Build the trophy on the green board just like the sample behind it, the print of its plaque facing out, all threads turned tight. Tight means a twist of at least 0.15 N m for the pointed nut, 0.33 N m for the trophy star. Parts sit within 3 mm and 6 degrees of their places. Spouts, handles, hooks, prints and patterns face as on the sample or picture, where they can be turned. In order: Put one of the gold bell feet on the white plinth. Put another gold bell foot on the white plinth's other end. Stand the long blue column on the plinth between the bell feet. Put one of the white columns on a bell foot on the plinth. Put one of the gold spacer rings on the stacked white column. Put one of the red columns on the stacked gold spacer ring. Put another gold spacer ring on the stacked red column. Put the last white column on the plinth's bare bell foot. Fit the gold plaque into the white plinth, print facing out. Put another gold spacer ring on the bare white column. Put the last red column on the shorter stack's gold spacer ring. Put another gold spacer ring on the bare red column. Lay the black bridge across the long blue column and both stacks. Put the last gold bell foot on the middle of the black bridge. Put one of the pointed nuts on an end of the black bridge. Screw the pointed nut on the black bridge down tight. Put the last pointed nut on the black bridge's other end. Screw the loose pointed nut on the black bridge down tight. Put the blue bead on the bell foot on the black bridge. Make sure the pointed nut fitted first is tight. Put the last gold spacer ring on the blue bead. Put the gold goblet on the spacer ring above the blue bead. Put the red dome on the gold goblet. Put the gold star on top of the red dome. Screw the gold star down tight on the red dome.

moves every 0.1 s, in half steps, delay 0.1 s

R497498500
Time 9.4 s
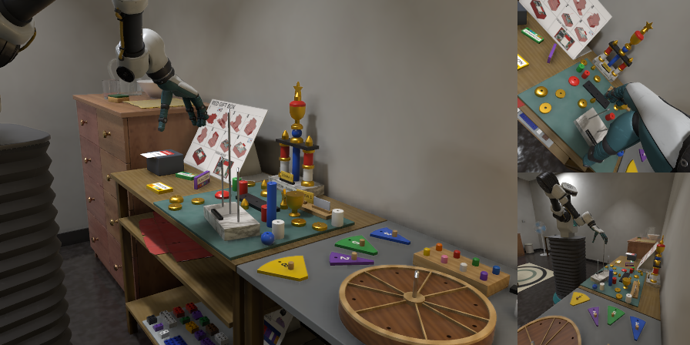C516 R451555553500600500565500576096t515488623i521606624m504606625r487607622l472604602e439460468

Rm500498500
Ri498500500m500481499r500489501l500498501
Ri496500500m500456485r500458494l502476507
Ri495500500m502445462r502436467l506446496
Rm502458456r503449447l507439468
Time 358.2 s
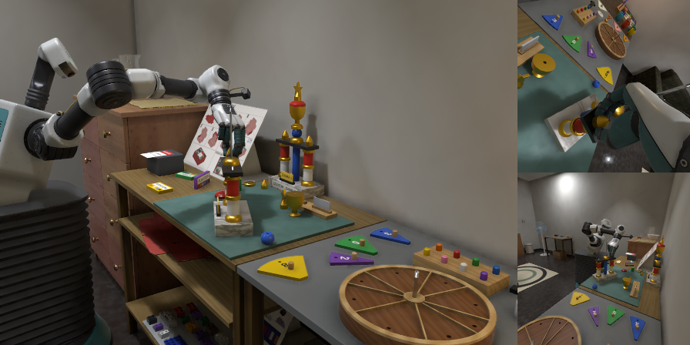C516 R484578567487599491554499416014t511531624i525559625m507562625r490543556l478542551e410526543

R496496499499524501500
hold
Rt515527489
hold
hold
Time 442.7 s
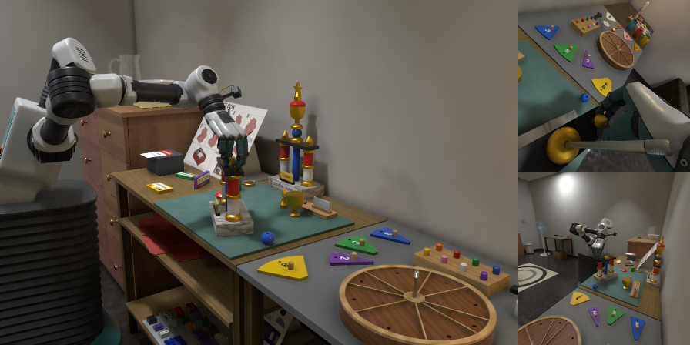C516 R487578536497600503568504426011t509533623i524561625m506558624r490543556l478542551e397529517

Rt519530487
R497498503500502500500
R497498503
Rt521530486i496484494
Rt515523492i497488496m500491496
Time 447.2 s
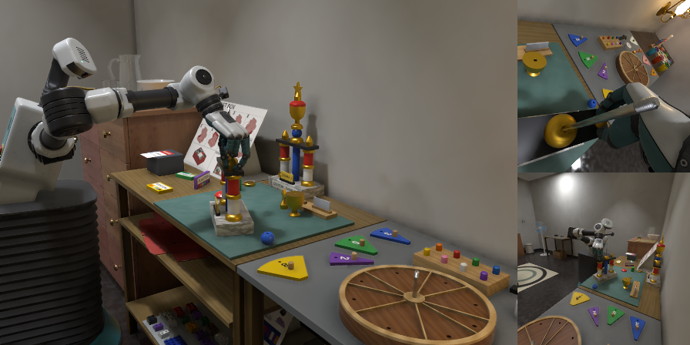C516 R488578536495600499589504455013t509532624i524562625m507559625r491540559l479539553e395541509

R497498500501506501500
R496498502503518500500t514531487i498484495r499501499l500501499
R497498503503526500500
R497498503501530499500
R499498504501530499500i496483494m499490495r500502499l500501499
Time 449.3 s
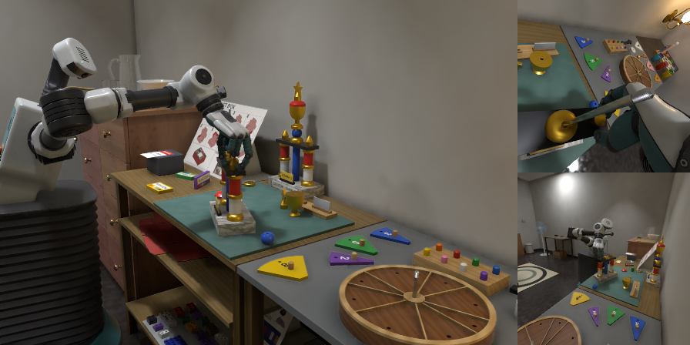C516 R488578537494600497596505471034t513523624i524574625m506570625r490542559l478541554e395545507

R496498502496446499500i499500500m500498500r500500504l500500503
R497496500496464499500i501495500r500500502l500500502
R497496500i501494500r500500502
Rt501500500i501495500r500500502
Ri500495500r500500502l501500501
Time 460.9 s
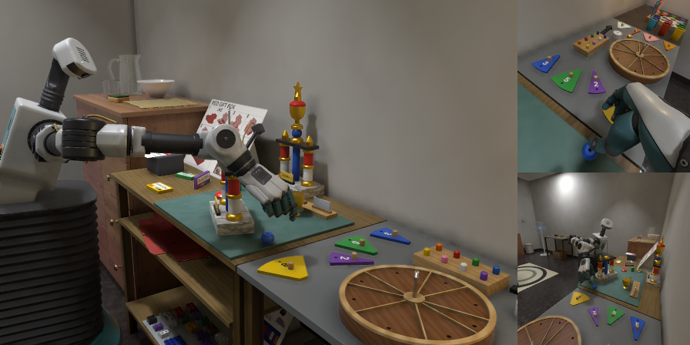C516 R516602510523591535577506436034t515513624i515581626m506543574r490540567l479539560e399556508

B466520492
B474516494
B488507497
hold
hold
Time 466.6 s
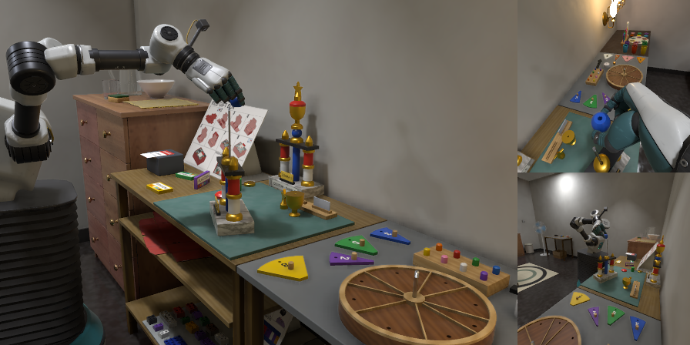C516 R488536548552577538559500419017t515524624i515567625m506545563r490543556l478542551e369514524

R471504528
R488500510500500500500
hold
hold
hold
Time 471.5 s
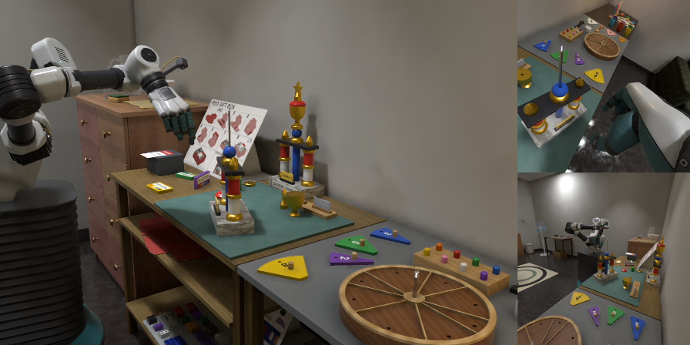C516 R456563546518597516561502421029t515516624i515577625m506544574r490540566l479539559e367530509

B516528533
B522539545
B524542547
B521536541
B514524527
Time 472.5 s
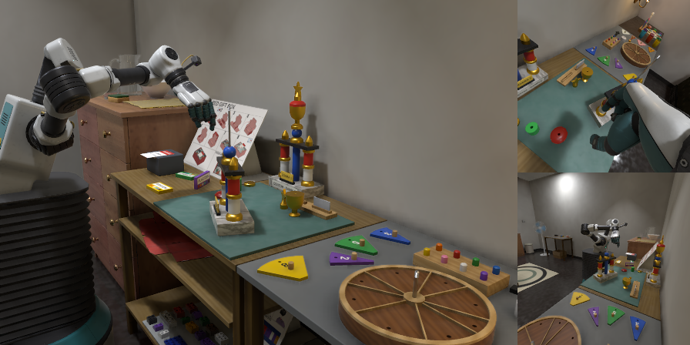C516 R463563596515597519573502432029t515516624i515577625m506544574r490540566l479539559e381530545

hold
hold
hold
hold
hold
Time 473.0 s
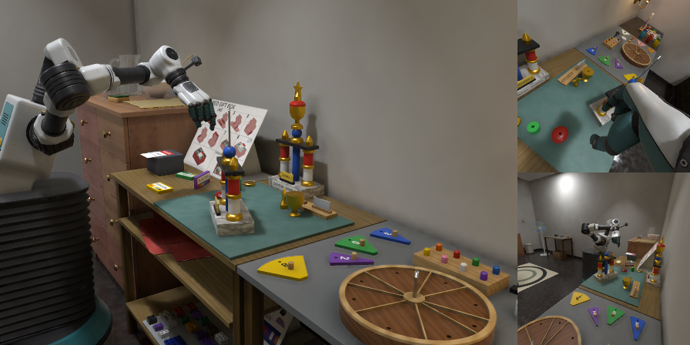C516 R463563597515597519573501432029t515516624i515577625m506544574r490540566l479539559e380530546

hold
Ri500501500
Rt500496501i501506501m500500507
Rt500487501i502513501m499504524
Rt500478500i507523500m499528545
Rt500476498i506522498m500552542
Ri507515498m501553525
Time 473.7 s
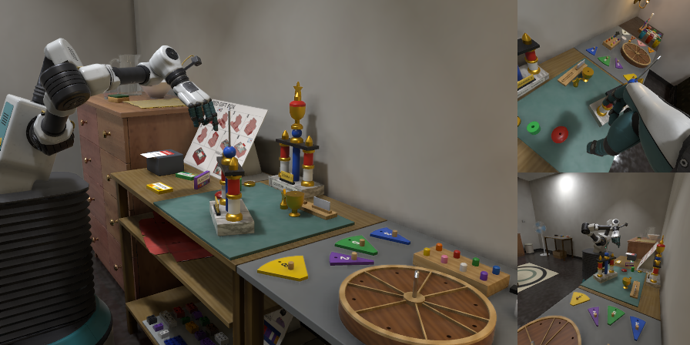C516 R463563597515597518573501432073t515495625i520600626m505568619r490540566l479539559e380530546

Rm502538506
Ri502502499m501518500
hold
hold
hold
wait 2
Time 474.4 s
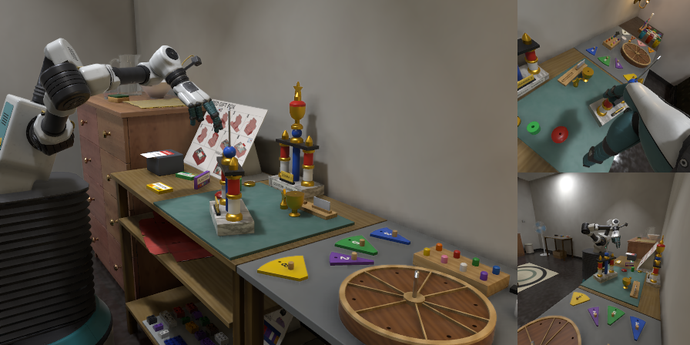C516 R463563597515597518573501432096t515488623i524606624m506606625r490540566l479539559e380530546

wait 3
R511498483494496503500t500516501i500484501m500488500
R524502465490490507500
R534504455488488510500t500514501i500486501m500488500
R534504455486488509500t500512500i500487500m500488500
R532504454485488508500t500513500i500487500m500488500
R532504454485486508500t500513500i500488500m500488500
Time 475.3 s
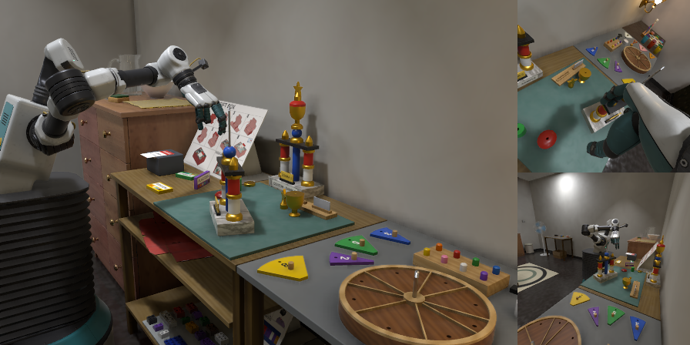C516 R470564588508599511578501438063t515508625i524584625m506589625r490540566l479539559e384535545

R534506455485486508500t500511500i500489500m500488500
R534508455485488508500t500508500i500495500m500488500
R531514455485488508500t500502500i500496500m500495500
R527518457485488508500t500503500m500495500
R523522458485490505500t501506499i499495500m500497499r500500499
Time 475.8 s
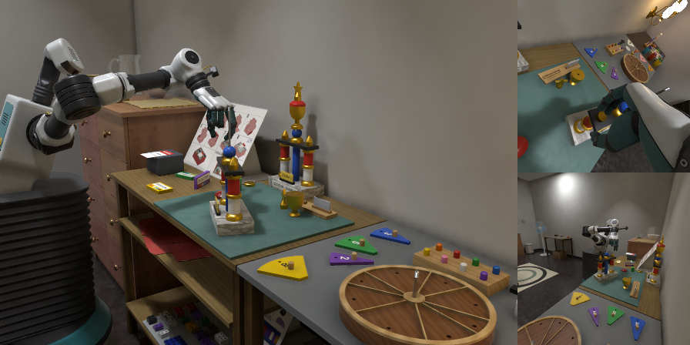C516 R478567576500600499585500447037t515521625i524572625m506573626r490540566l479539559e388538546

R517522464487490505500t500502500i500499500m500498500r500500501
R511514477r500500501
R503504491497498500500
R497496500499500499500
hold
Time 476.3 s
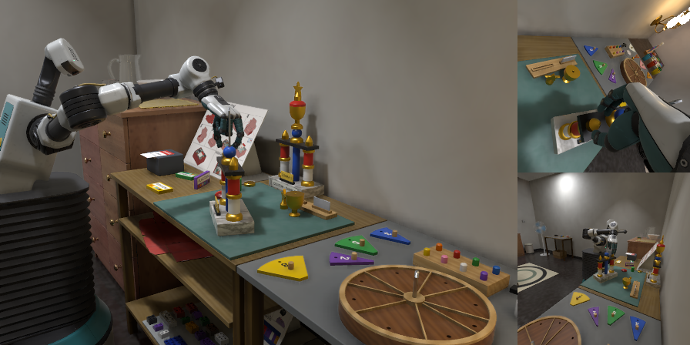C516 R481572570497600492588499452032t515523625i524570625m506571625r490540567l479539559e391543545

hold
R496510499
R494522497
R496528499
R497520500
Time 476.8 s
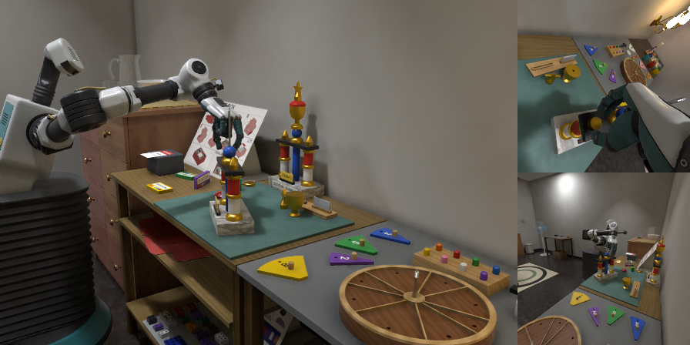C516 R481575569497600492588498452032t515523625i524570625m506571625r490540567l479539559e392549544

R496512502
R494504500
hold
hold
hold
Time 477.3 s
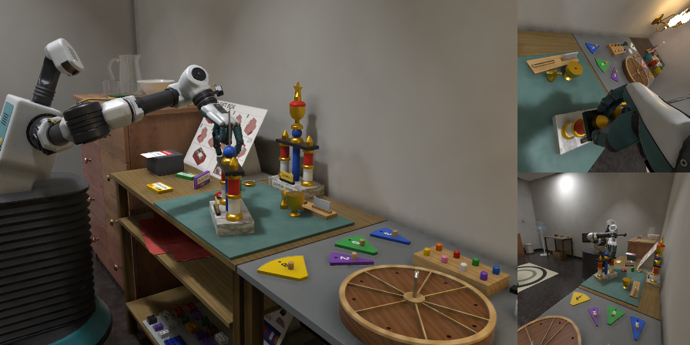C516 R481578569497600492588498452032t515523625i524570625m506571625r490540567l479539559e393552543

Rt500506500i500495500m500495500
R497498500
Ri500495500m500494500
Rt500505500i500494500m500494500
Rt500505500i500495500m500494500
Rt500499500i500494500m500494500
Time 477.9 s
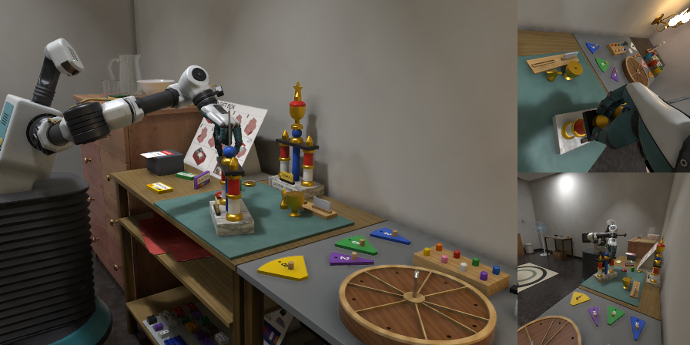C516 R481578569497600492588498452019t515529625i524563626m506564626r490540567l479539559e393552543

Rt501508498i499496499m500496498r500500499
Rt502522492i498490496m499491495r500500497l500500498
Rt504535485i497485494m499485492
Rt505537483i497483493m499484492r500500497l501500497
Rm499483492r500500497
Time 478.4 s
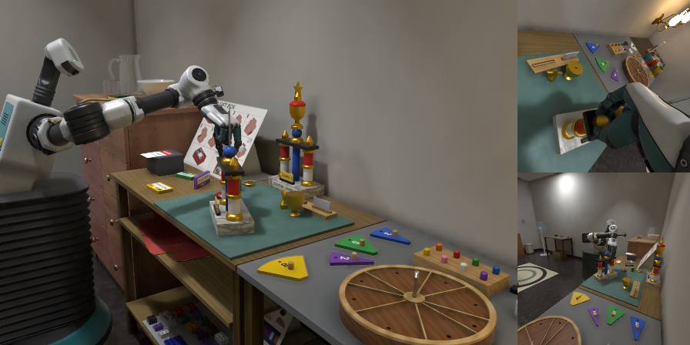C516 R481578569497600492588498452015t514532624i524561625m506562625r490540564l479539557e393553543

Rr500500497l501501498
Ri497483493r500500497l500500498
Rr500500497l500500498
R496496499500506500500
R497496500500518500500r500501497l500501498
R499494499501528499500
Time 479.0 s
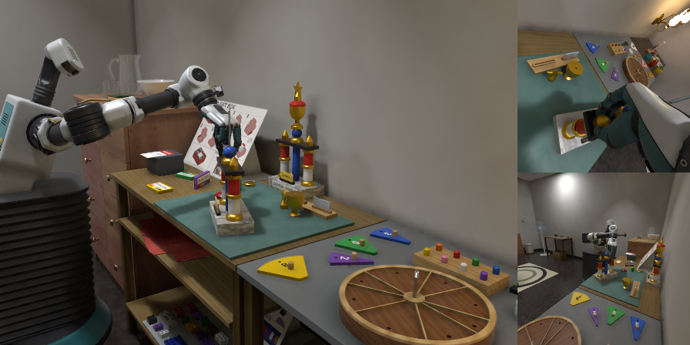C516 R481578570497600492587498450014t514532624i524561625m505562625r490540559l479540554e393550544

R497494497501532499500
R497494497501532499500r499501499l500501498
R497494497501532499500
R496494496501532499500
R496494496501534499500t512535484i497485494m500482491r500501499
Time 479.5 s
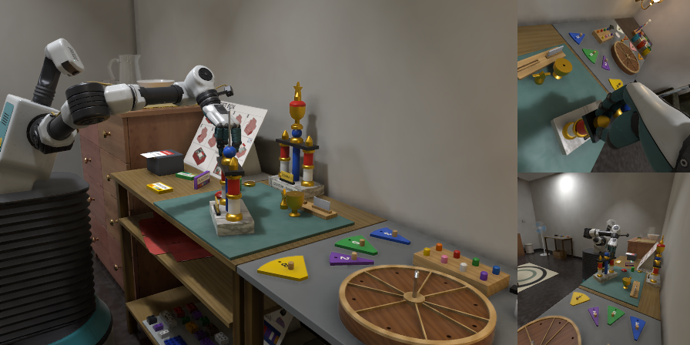C516 R481578570496600494572498430014t509532624i524559625m505563625r490541557l478541551e393538550

R494494497501534499500
R494494497500534497500t515535484r500501499
R496494499500526497500
hold
R496494496500506500500
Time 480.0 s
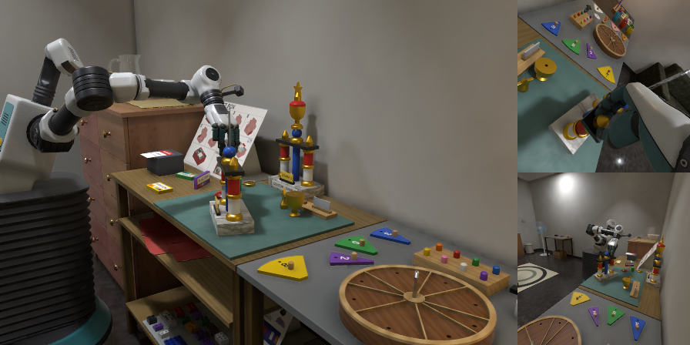C516 R481578570497600495553498415013t509532624i524560625m504561625r490542556l478541551e394531556

Rt515535483i496484493r500501500
hold
R496494499500504500500
R494494497501512499500
R494494497501520499500
R494494497501526499500
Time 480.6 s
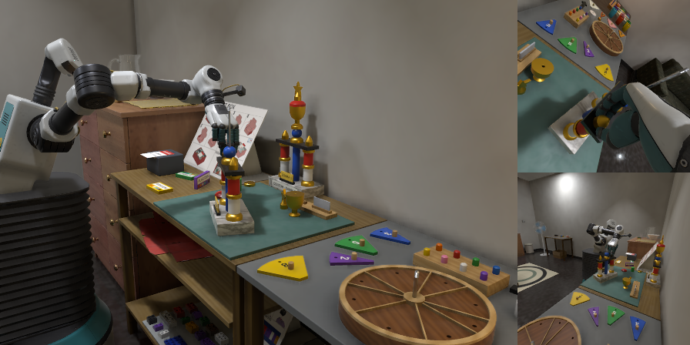C516 R481578569497600496549498413013t510532624i523560625m504561625r490543556l478541551e395530558

R494494497500526500500t516536483
R494494497500518500500
R494494497500510500500
hold
hold
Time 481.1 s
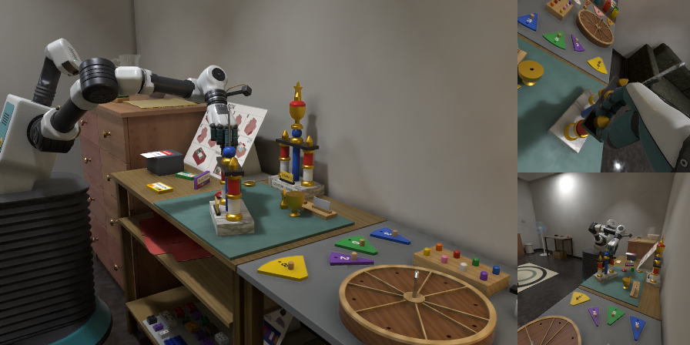C516 R482578569497600497537498407013t510532624i523559624m504562625r490543556l478541551e396527562

Rt517536482
hold
Rt513526490i498488496m501487495
Rt504508498i499497499m501496499
Rt500499500i500501500m500501500
Rt500497500i500504500m499503500
Rt501495500i500505500m499505500
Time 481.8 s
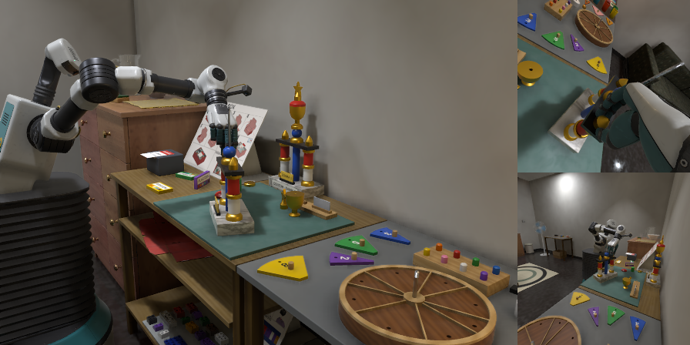C516 R481578569497600497537498407017t509529624i523561625m504563625r490543556l478541551e396527562

Rt503493500i500509500m500509500r500500503l501498503
Rt504495500i500509500m501510500r500498506l500498505
Rt504498500i500504500m501510500r500499504l500499504
Rm502509500r500498506l500500502
Rm502508500l500500503
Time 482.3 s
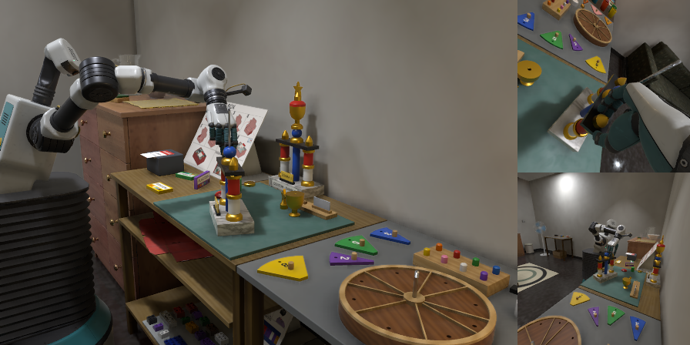C516 R481578570497600496536498407031t514523624i523570625m505569624r490542561l478540555e396527563

R500490497m503508501r500498503l500500503
R501468501r500500502
R503448508501496499500t501501500l501500502
R505448530503490497500
R509462549505484494500m499494500
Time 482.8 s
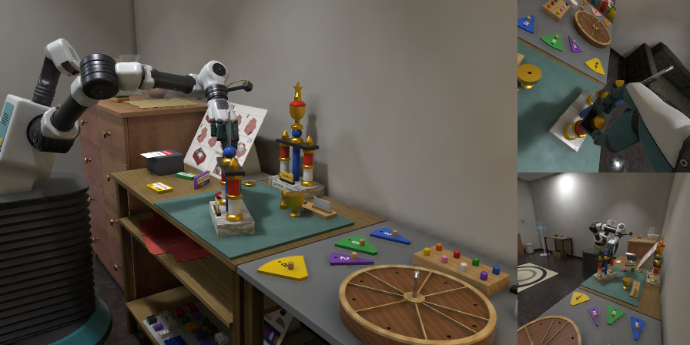C516 R482572570498600497537498407034t515524624i523570625m508577625r490540566l479539559e395522567

R512476572505474491500m499492500
R516482583507468490500m499493500
R514486584508468491500
R514488570508474491500
R507492542
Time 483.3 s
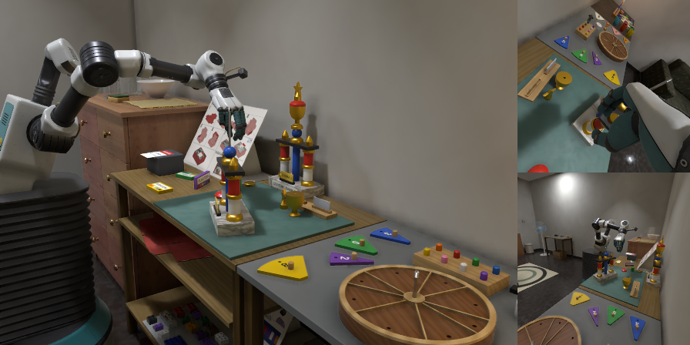C516 R486567588504600502557500418030t515525624i523570625m507570625r490541566l479539559e393515575

R501496517503494497500
hold
R496496499
hold
Rt500498501i500502501m500499499
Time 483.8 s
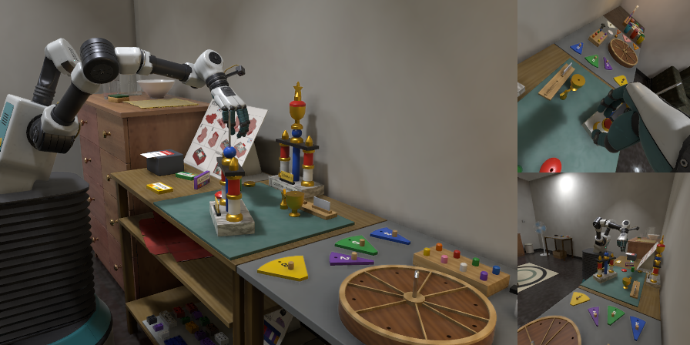C516 R487567592506600504560500420030t515525624i523570625m507569625r490541566l479539559e392515576

Rt500490502i499512503m499489492
Rt500477502i496524502m498476475
Rt500469499i494529499m499477461
Rt500473497i494524496m500488462
Rm501497475
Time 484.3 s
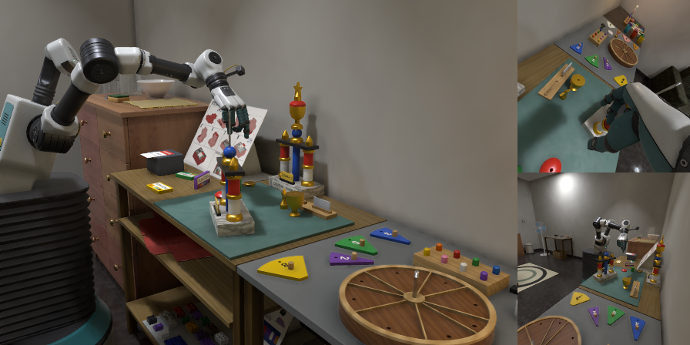C516 R487567592506600504560500420057t515498626i519597627m505544592r490541566l479539559e392515576

Ri497505498m501498491
Rm501499495
Rt500501500i499499500
R499508513501494499500t500511501i499488501m500501498
R503530535504486496500t500515501i500483501
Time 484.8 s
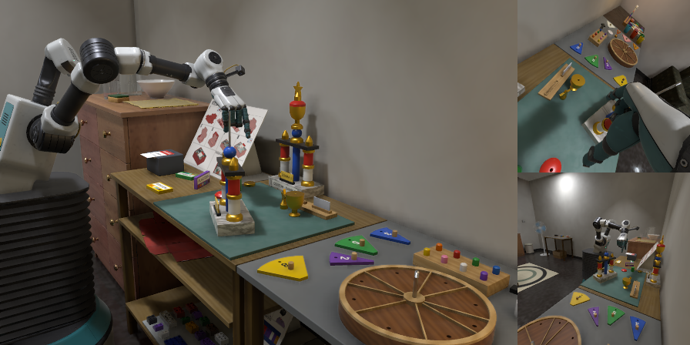C516 R487567592506600504560500420069t515489623i515604624m507543574r490541566l479539559e393515576

R505552556507476493500t500515501i500485501
R508566570510470490500t500512500i500494500
R508572576511466488500t500506500i500495500
R510574577512464490500t500505500i500494500
R510572577512464490500t501515499i501483499m500500497r500500498l500500498
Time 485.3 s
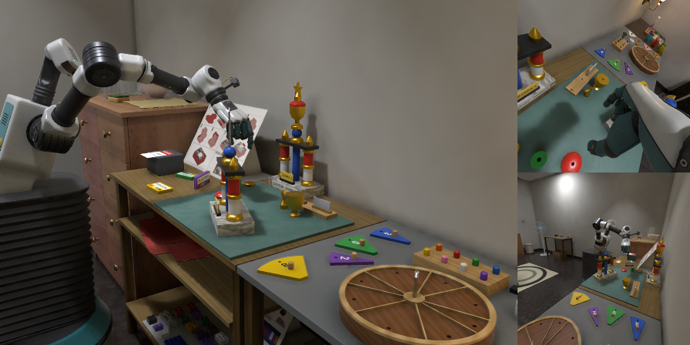C516 R490582607511599512577500436042t515508624i515586625m506544574r490541566l479539559e396519574

R510574577514466491500t500507500i500493500m500500499r500500499l500499500
R508574579514466491500t500498500i500504500m500500501r500500501l500500501
R508574579514466494500m500500502r500500501
R510572577514464494500
R513572577514464494500
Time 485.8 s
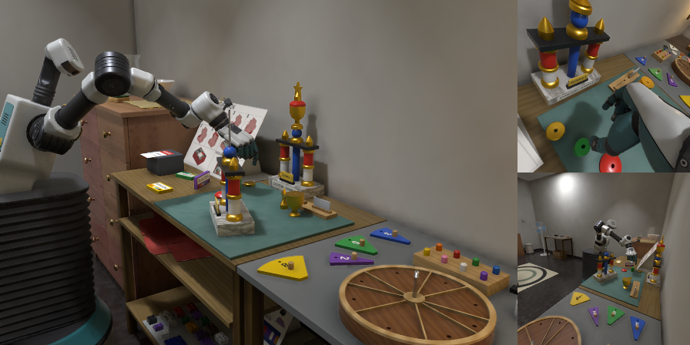C516 R493601627511596526592500461037t515511624i515583625m506544574r490540566l479539560e404525578

R511568570514468494500
R511558562513472495500
R504536542510482498500
R502514518
R499498504503498497500
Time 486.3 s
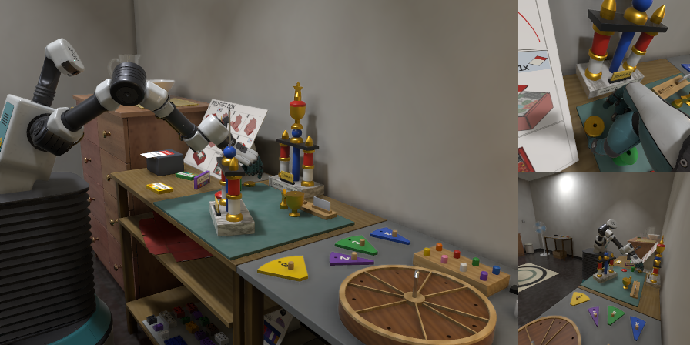C516 R495615642506593536598501482039t515510624i515584625m506544574r490540566l479539560e410531584

hold
hold
R499496499500500500500
hold
R497496500
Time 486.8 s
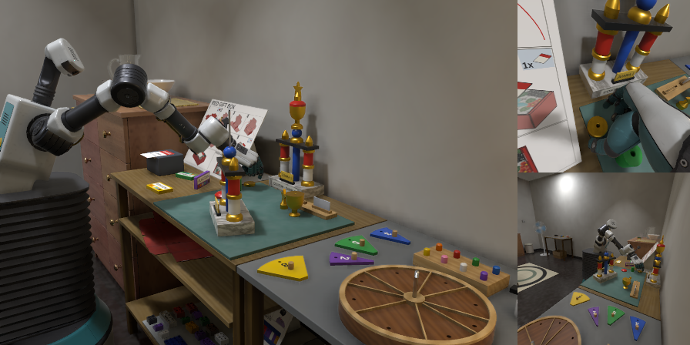C516 R495615642507593537598500483039t515510624i515584625m506544574r490540566l479539560e410532583

R497498500t500506500i500494500
R497512500
R497524500t500506500
R497530500t500504500i500495500
R497522500t500503500i500495500
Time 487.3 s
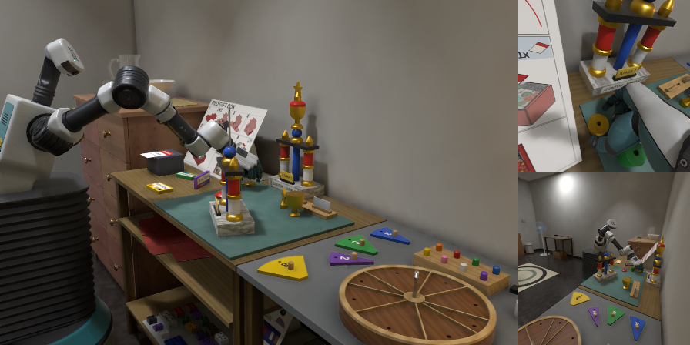C516 R495620642507593537598500483029t515516624i515578625m506544574r490540566l479539560e412534583

R496510499t500503500
R497502500t500504500i500496500
Rt500504500i500496500
Rt500499500
Ri500495500
hold
Ri500495500
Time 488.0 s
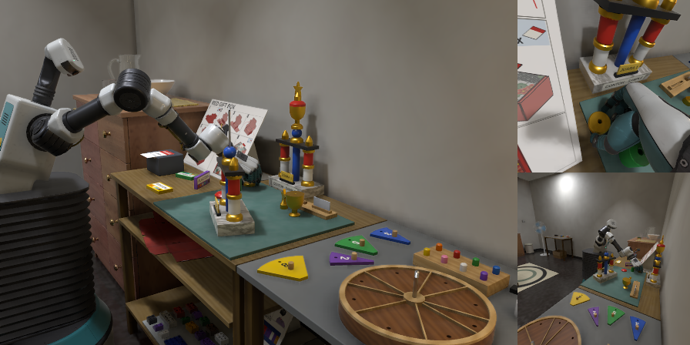C516 R495621642507593537598499482026t515517625i515573626m506544574r490540566l479539560e412535583

Rt500501500i500494500
hold
R494484497500502503500i500493500
R496458493500504503500i500492499
R498422482500514500500t500503500i500496499
R499396466499522499500t501511499i501492498m500500498r500500499l500500499
R497388453500530500500t501518497i502488497m500500497r500500497l500500497
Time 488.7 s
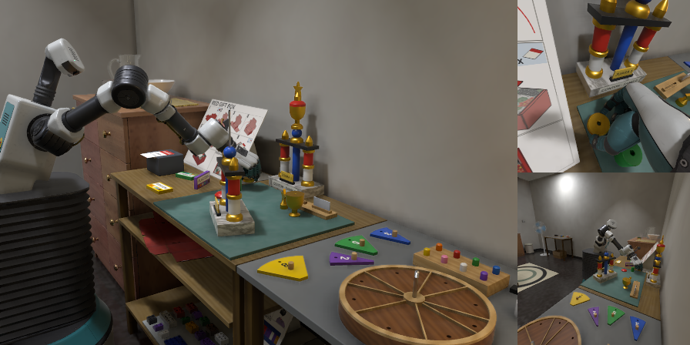C516 R496612639509593536597500477025t515516625i515569626m506544574r490540566l479539560e408529581

R498390446500536500500t501520496i502484496m500500497l501500497
R499392442500538500500t501518496m500500497r500500497
R499392442497538500500t501518496i502482495m500500497r500500497l501501498
R498392438497536500500m500500497l500500498
R495392435499536499500m500500497r500500497l500500498
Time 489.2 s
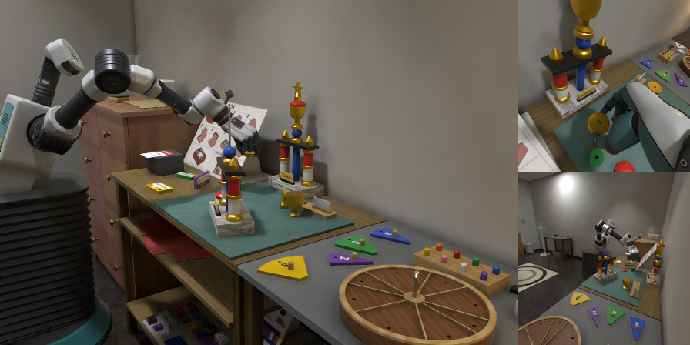C516 R496586626519593532586500449022t515519624i515569626m506544569r490540562l479540556e398519577

R493396428500536500500m500500497r500500497l500500498
R490402423500536500500
R486410418499534501500m500500497r500501497l500501498
R483416413497534500500
R481420406499532499500
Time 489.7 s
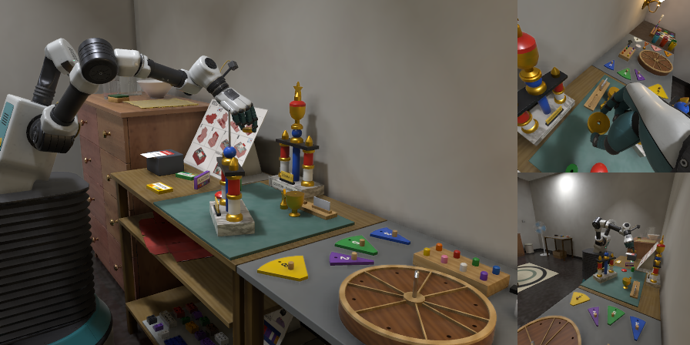C516 R495563607528593526568500427022t515519624i515569626m506544565r491541558l479540553e390514573

R481426403499530499500m500501498r499501499l500501498
R478430400500530500500
R477434402499530501500
R477436399497530500500r500502499
R477436399499530499500
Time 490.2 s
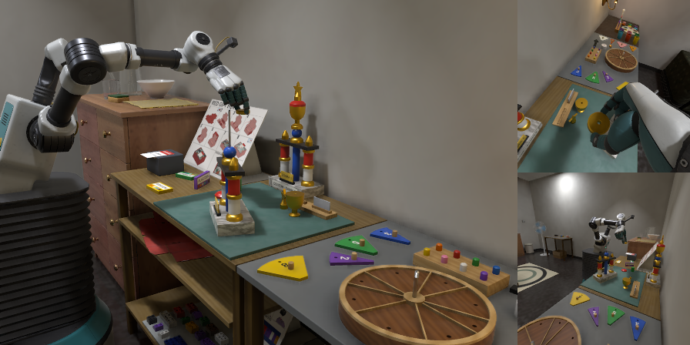C516 R490547583533593518547500412023t515519624i515569626m506545563r490542556l478542551e385515565

R475444395499530499500
R474454393500530500500
R475474400499530501500
R477496413499528501500
R482506443497520500500
